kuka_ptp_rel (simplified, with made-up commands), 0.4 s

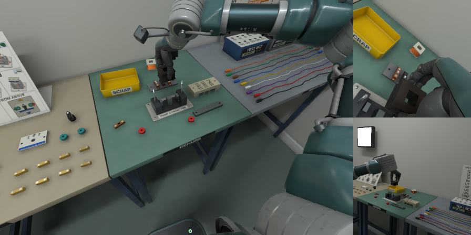R joints 120 50 -111 108 -101 63 -125, 569 -139 170, 1 0 -100, 99 13 1, 42, tips 15 18 124, 23 74 125, 6 74 125, -10 42 56, -22 41 51. Torso joints 648. Base. Camera 119 -29 483, 59 -19 -78, -32 -95 0

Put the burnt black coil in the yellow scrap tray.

PTP_REL {A1 0.61, A2 0.78, A3 0.10, A4 1.32, A5 -0.21, A6 0.40, A7 0.52}
GRIP(26.7)
SET_base({forward 24.2, left 2.2, turn_left 0.16})
